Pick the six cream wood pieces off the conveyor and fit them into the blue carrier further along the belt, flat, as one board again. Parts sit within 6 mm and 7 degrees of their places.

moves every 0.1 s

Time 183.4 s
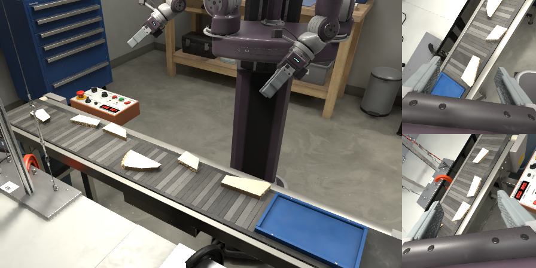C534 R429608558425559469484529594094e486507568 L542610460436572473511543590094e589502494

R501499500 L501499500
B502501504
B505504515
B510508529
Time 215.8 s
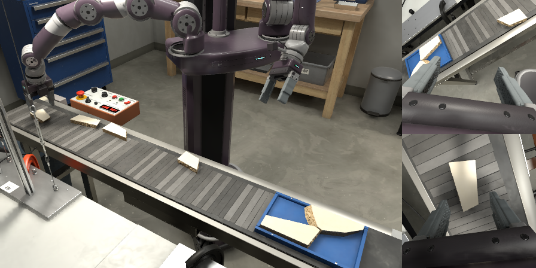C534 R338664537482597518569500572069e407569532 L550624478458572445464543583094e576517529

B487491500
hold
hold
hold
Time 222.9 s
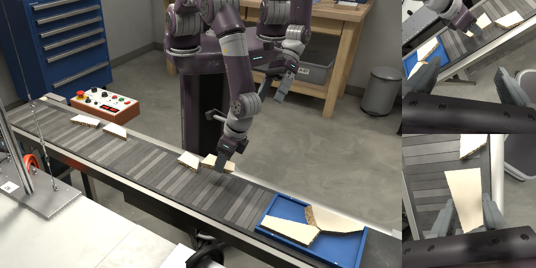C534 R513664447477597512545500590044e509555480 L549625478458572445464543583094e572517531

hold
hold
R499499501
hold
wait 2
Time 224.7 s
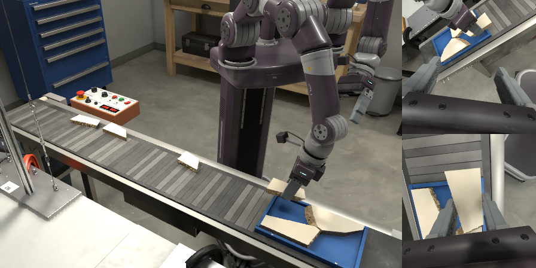C534 R561664418477597512545500590044e554555453 L596625449458572445464542583094e617517504

B521515500
B511508500
hold
hold
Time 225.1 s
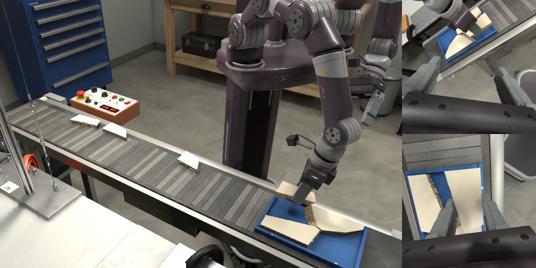C534 R565664416477597512545500590044e560554449 L600624447458572445464543583094e623517500

hold
hold
hold
hold
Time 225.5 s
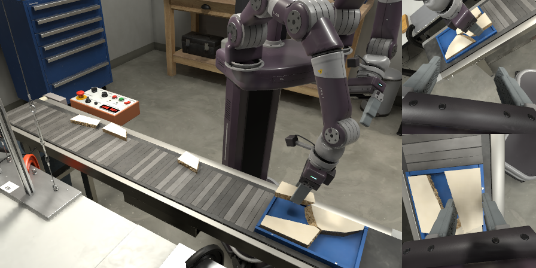C534 R565664415477597512545500590044e560555449 L600625447458572445464542583094e623517500

hold
hold
R500501501
R500504501499500499500
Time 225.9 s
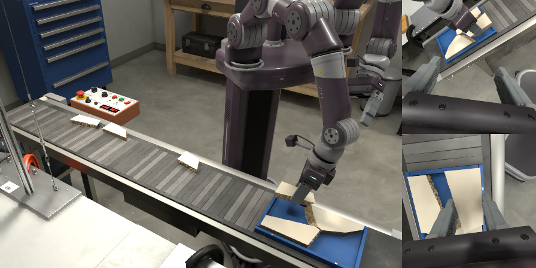C534 R564665416478597512545500590044e560555449 L600625447458572445464543583094e623517500

R500508501
R500510501
R500511501
R500512501
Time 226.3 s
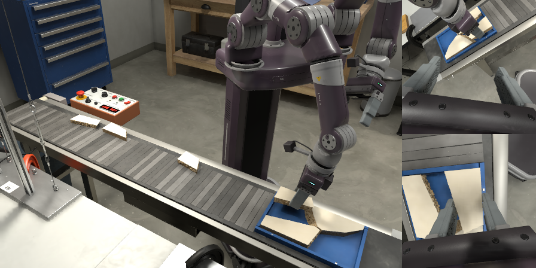C534 R564669416478597511545500589044e560558448 L600625447458572445464543583094e623517500

R500512501
R500510501
R499507501
R500504501
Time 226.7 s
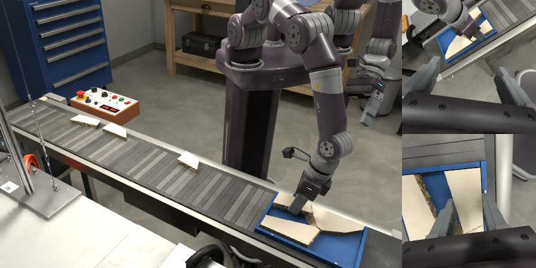C534 R564674416478597511545500589044e561562447 L600625447458572445464543583094e623517500

R500502501
hold
hold
R500500501500500500510
R500500501500500500509
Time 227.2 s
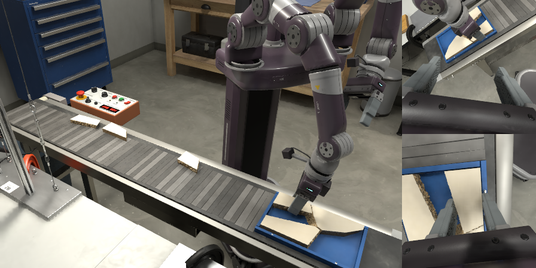C534 R564674416478597511545500590044e561563447 L600625447458572445464543583094e623517500

hold
hold
R499494501
R499484501
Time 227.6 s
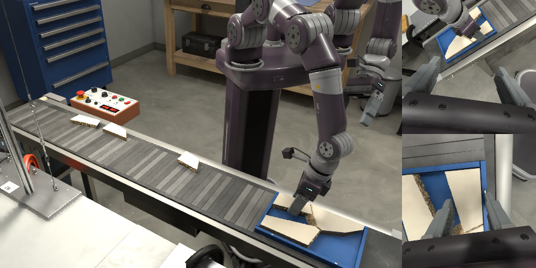C534 R564674416479597511545500590053e561562447 L600625447458572445464542583094e623517500

R495475504
R487470510
R477470516500500500512
R466473521
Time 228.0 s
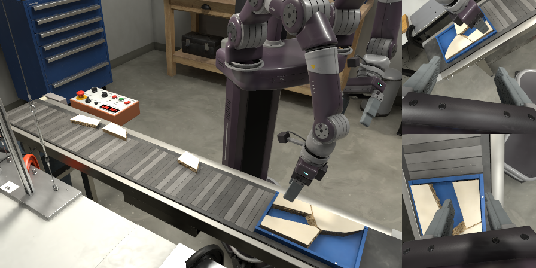C534 R559662419479597510544500590065e556550451 L600625447458572445464542583094e623517500

R459480526
R456487529501499501500
R455493529
R455497530
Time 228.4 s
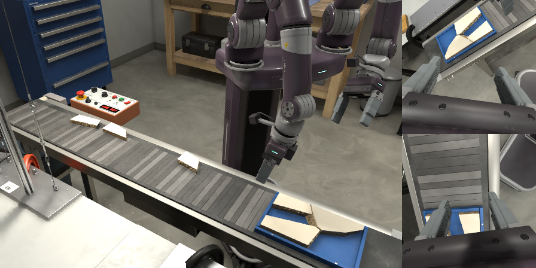C534 R540656431479597510544500590065e545539457 L600625447458572445464542583094e623517500

R454499530
R454499530
R455499530500499501500
R455499530
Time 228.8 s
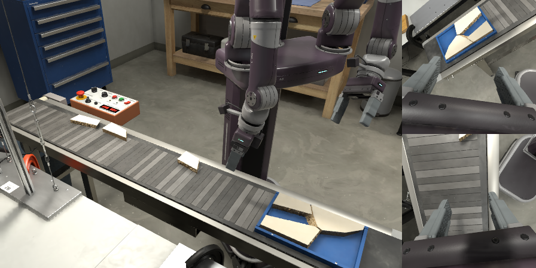C534 R520656443479597510543500590065e533535462 L600625447458572445464542583094e623517500

R455499530
R455499530
R455499530
R455499530501499501500
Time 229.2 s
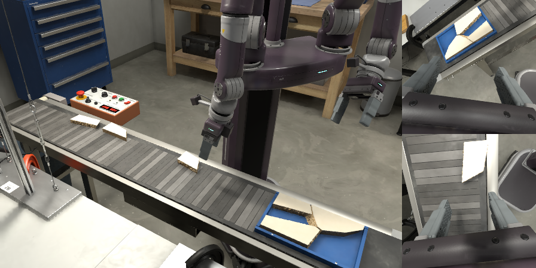C534 R500656456479597510543500590065e519534470 L600625447458572445464542583094e623517500

R455499530
R455499529
R454499529
R454498529
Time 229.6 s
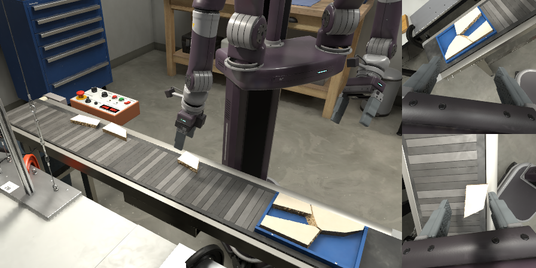C534 R480656469479597510542500591065e506534479 L600625447458572445464542583094e623517500

R455498529500499501500
R455499529
R454499529
R454499529500500502500
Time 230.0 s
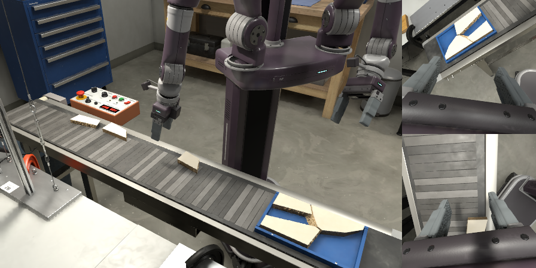C534 R461656482479597510541500591065e493535487 L600625447458572445464543583094e623517500

R454499529
R454498529
R454498529501499501500
R454499529
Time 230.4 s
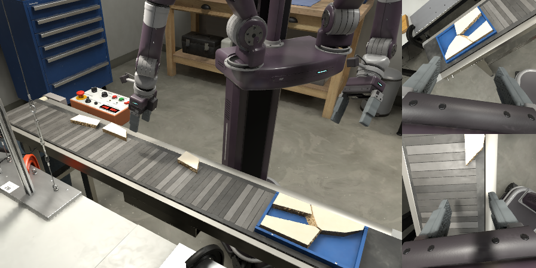C534 R441656494478597510540500592065e478536495 L600625447458572445464543583094e623517500

R453499529
R453499529
R453499529
R453499529500499501500
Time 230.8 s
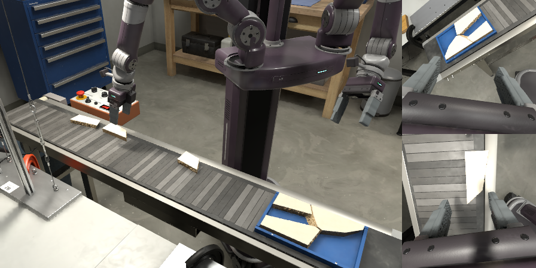C534 R424657505478597510540500592065e465539504 L600625447458572445464543583094e623517500

R453498529
R453498529
R453500529
R454502529
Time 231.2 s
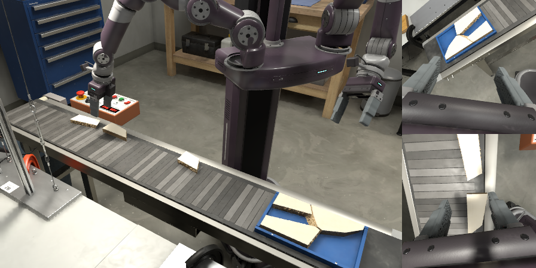C534 R401656520478597509539500592065e459548513 L600624447458572445464543583094e623517500

R456504528
R460506525500499502500
R468508520
R477511515
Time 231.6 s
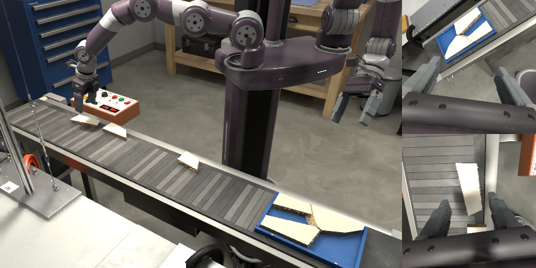C534 R384659530477597509538500592065e454565519 L600624447458572445464543583094e623517500

R486509509
R495504504
hold
hold
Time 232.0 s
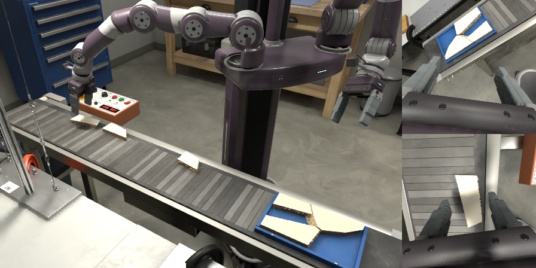C534 R380662533476597509538500592065e453572520 L600624447458572445464543583094e623517500

hold
hold
hold
R502499499
hold
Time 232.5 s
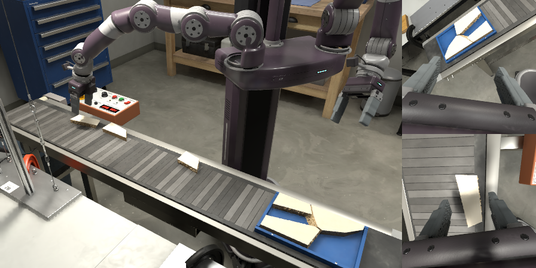C534 R380662532476597509538501592065e453571520 L600624447458572445464543583094e623517500

R502499500
hold
hold
R501505500
R501511500501500501500
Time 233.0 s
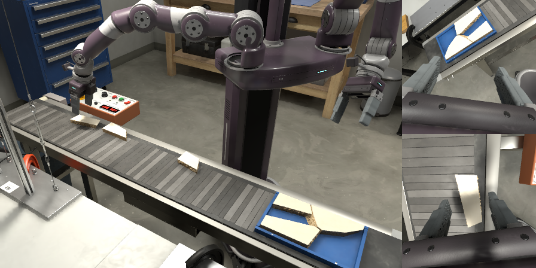C534 R380663533476597509538501592065e453572520 L600624447458572445464543583094e623517500

R501516500
R501517500
R502517500
R501515500
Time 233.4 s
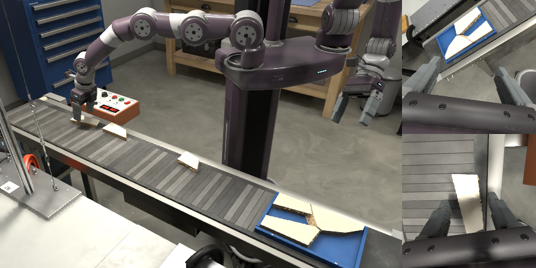C534 R380671533476596510538500592065e453579520 L600624447458572445464543583094e623517500

R501511500
R501506500
R501502500
hold
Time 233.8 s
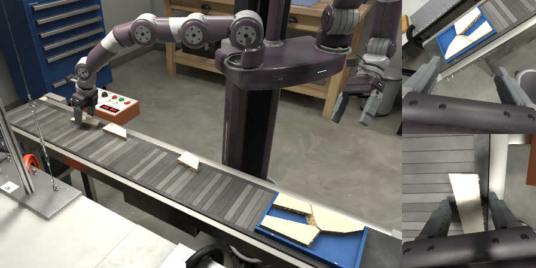C534 R380675533476596510538500592065e453582520 L600624447458572445464543583094e623517500

hold
hold
R501498499
R501498499500499500460
R501498499500499500460
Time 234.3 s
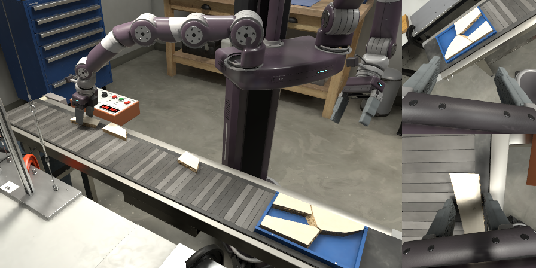C534 R380674532476596510538500593050e453582520 L600624447458572445464543583094e623517500

R501498500500500500460
R501498500500500500490
R501498500500500500490
R501498500500500500490
hold
R502499500
hold
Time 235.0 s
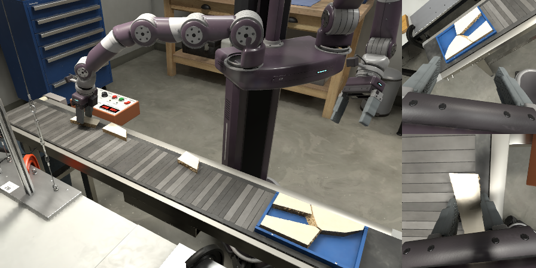C534 R380674532476597510537500593040e453582520 L600624447458572445464543583094e623517500

hold
hold
hold
R501488500
R502477499
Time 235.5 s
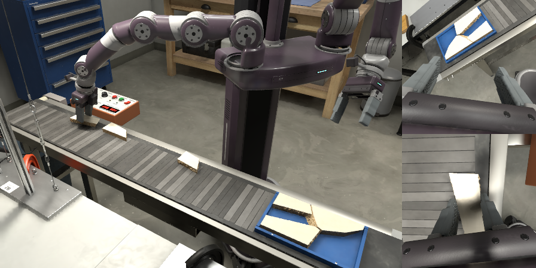C534 R380671532475596510537500593040e453580520 L599624447458572445464543583094e623517500

R510471494
R521471486
R533476478
R543483471
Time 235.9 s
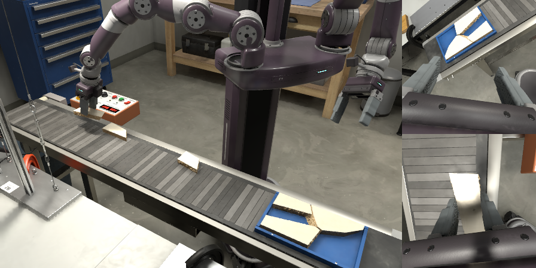C534 R391661525475596510537500593040e455560517 L600624447458572445464543583094e623517500

R547490468
R548494468500499499500
R548497468
R548499468
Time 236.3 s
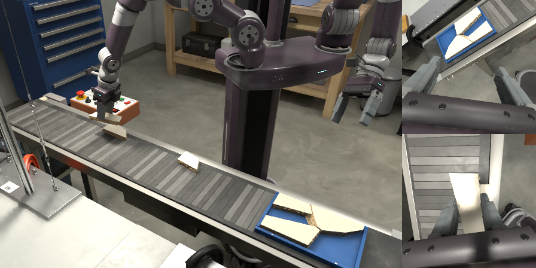C534 R408659513474596510537500593040e461545508 L600625447458572445464543583094e623517500

R548500468
R549500467
R550501467
R550501469
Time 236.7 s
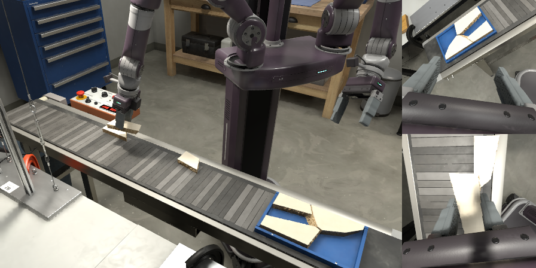C534 R430659496475596510537500593040e470540498 L600625447458572445464543583094e623517500

R549500469
R549500469500499499500e528495477
R548501469e528497477 Le500500500
R547501469
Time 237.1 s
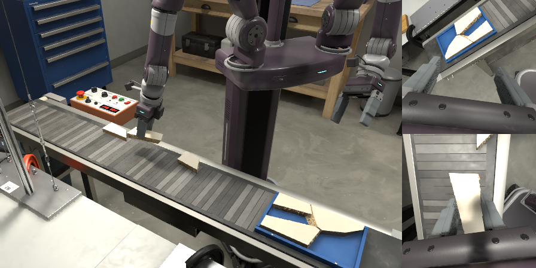C534 R451659482475596510536500593040e485538488 L600625447458572445464543583094e623517500

R547500469
R547500470
R547500470
R547500469
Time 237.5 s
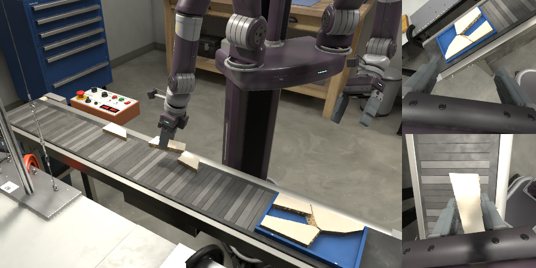C534 R468659470475596510536500593040e499537478 L600625447458572445464543583094e623517500

R547500469
R547500469499499499500
R546500469
R546500469
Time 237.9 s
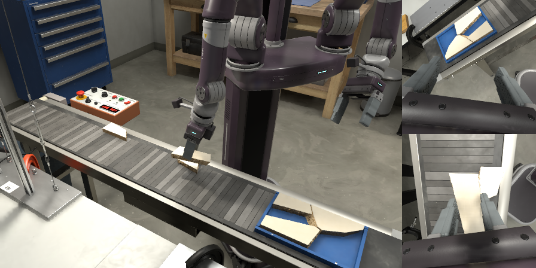C534 R491659453475596509535500594040e512537468 L600625447458572445464543583094e623517500

R546500469
R547500469500499499500
R547500469
R546500469
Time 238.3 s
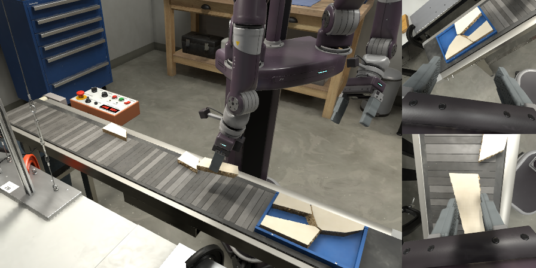C534 R509659441475596509535500594040e526538457 L600625447458572445464543583094e623517500

R546500469
R547501469
R547501468
R547500468499499500500
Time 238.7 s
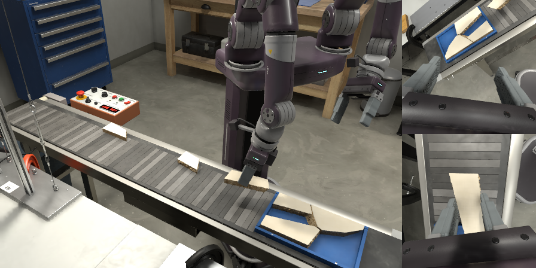C534 R531659425475596509534500594040e540541450 L600625447458572445464543583094e623517500

R547501468
R546503469
R543505472
R538508475
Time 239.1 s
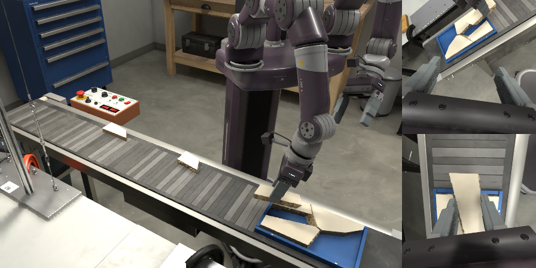C534 R550661412475596509534500594040e552548446 L600625447458572445464543583094e623517500

R529511481
R519511488
R510507494
hold
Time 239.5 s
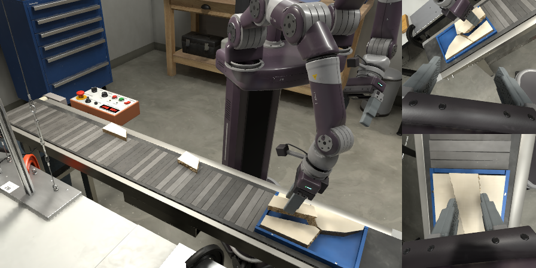C534 R557665407475596509534500594040e557556443 L600625447458572445464543583094e623517500

hold
hold
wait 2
R499499502
hold
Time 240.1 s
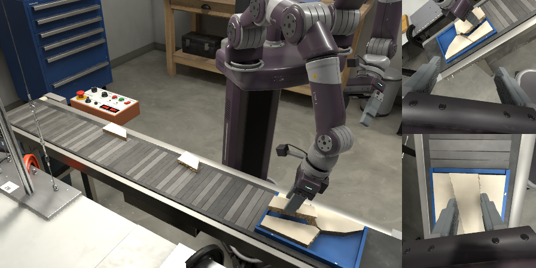C534 R557665407475597508534500594040e557556443 L600625447458572445464542583094e623517500

hold
hold
R501501500
R501503500499500499500
